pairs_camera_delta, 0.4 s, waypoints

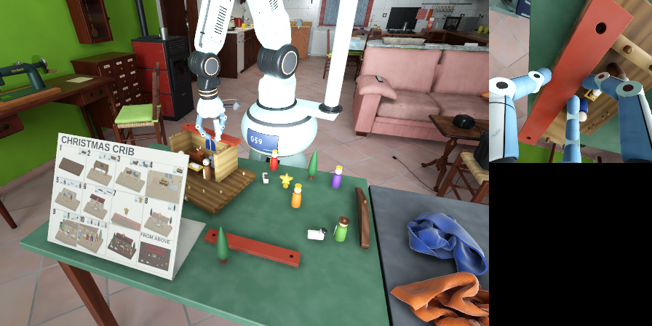R -108 -100 906, 5 79 62, -56 53 -63, 37, tips 0 -35 147, 19 14 144, -16 14 144. Base. Camera 559, 0 -84 -54

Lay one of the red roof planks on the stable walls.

position x=+0 y=+0 z=+0 grip=+5 thumb thumb_x=+0 thumb_y=-3 thumb_z=+0 index index_x=+3 index_y=+1 index_z=+0 middle middle_x=-3 middle_y=+1 middle_z=+1 | base forward=+0 left=+0 turn_left=+0.0
